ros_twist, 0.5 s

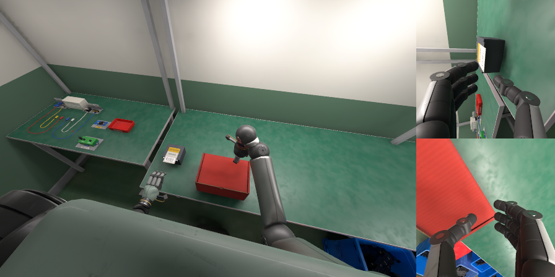R 532 -70 945, 20 -8 -98, 88 -42 22, 30, tips 0 -25 145, 23 22 146, 0 23 146, -23 23 146. L 375 343 830, 96 0 -27, -27 0 -96, 25, tips 0 22 145, 23 -21 146, 0 -21 146, -23 -21 146. Base. Head 12 52. Camera 126 18 1581, 60 13 -79, 21 -98 0

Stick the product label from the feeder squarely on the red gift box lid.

right_twist: {linear: {x: 0.001, y: -0.001, z: 0.000}, angular: {x: 0.00, y: 0.00, z: 0.00}}
right_gripper: {position: 0.030}
right_thumb: {thumb_x: 0.000, thumb_y: 0.000, thumb_z: 0.000}
right_index: {index_x: 0.000, index_y: 0.000, index_z: 0.000}
right_middle: {middle_x: 0.000, middle_y: 0.000, middle_z: 0.000}
right_ring: {ring_x: 0.000, ring_y: 0.000, ring_z: 0.000}
left_twist: {linear: {x: 0.103, y: -0.005, z: -0.031}, angular: {x: 0.01, y: -0.14, z: 0.05}}
left_gripper: {position: 0.026}
left_thumb: {thumb_x: 0.000, thumb_y: 0.000, thumb_z: 0.000}
left_index: {index_x: 0.000, index_y: 0.000, index_z: 0.000}
left_middle: {middle_x: 0.000, middle_y: 0.000, middle_z: 0.000}
left_ring: {ring_x: 0.000, ring_y: 0.000, ring_z: 0.000}
cmd_vel: {linear: {x: 0.000, y: 0.000}, angular: {z: 0.000}}
head: {pan: 0.00, tilt: 0.00}
